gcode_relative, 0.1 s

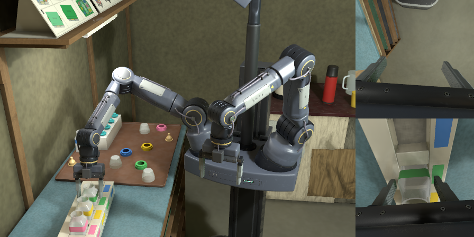R 449 -500 84, 27 9 -96, -33 94 -1, 74. L 445 14 279, 0 0 -100, 0 100 0, 110. Base. Camera 1516 304 988, -84 -34 -41, -37 93 -1

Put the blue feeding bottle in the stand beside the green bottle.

T1 G91 G1 X-3.9 Y-3.0 Z16.2 A0.0 B0.0 C-0.8 S73.6
